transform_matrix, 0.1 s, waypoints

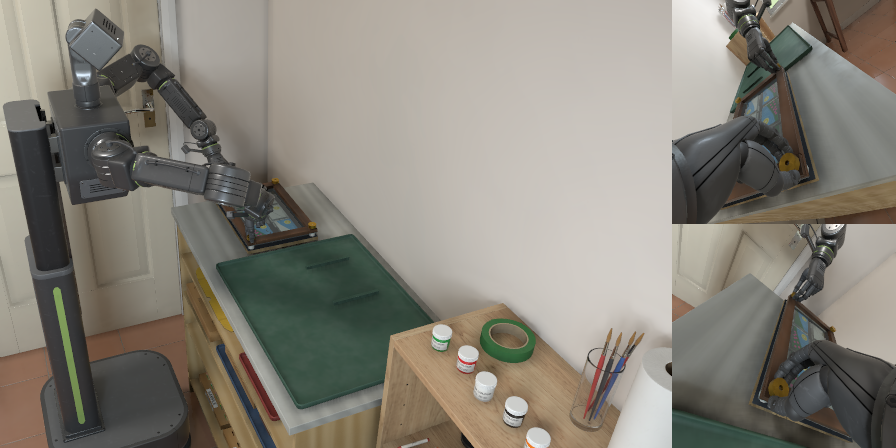R 441 -151 895, 0 0 -100, 25 97 0, 19, tips 12 23 104, 20 54 105, 6 55 105, -9 35 48, -18 34 43. L 443 159 894, 0 1 -100, -29 96 1, 18, tips 14 -24 104, 20 -55 104, 5 -54 104, -8 -35 48, -18 -34 43. Base. Camera -143 -1773 2000, 40 75 -52, 90 -44 6
right matrix: -0.969 0.247 0.002 0.441 0.247 0.969 -0.005 -0.151 -0.003 -0.004 -1.000 0.895; gripper: 0.019; thumb: 0.012 0.023 0.104; index: 0.020 0.054 0.105; middle: 0.006 0.055 0.105; ring: -0.009 0.035 0.048; little: -0.018 0.034 0.043
left matrix: -0.956 -0.295 0.003 0.443 -0.295 0.956 0.012 0.159 -0.006 0.010 -1.000 0.894; gripper: 0.018; thumb: 0.014 -0.024 0.104; index: 0.020 -0.055 0.104; middle: 0.005 -0.054 0.104; ring: -0.008 -0.035 0.048; little: -0.018 -0.034 0.043
base: 0.000 0.000 0.000

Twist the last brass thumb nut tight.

right matrix: -0.799 0.601 -0.008 0.440 0.601 0.799 -0.006 -0.149 0.003 -0.010 -1.000 0.894; gripper: 0.002; thumb: 0.016 0.047 0.095; index: 0.018 0.043 0.101; middle: 0.005 0.042 0.100
left matrix: -0.987 0.159 0.000 0.443 0.159 0.987 0.000 0.159 0.000 0.000 -1.000 0.895; gripper: 0.002; thumb: 0.015 -0.055 0.090; index: 0.017 -0.038 0.098; middle: 0.005 -0.038 0.097; ring: -0.009 -0.035 0.047; little: -0.018 -0.035 0.043
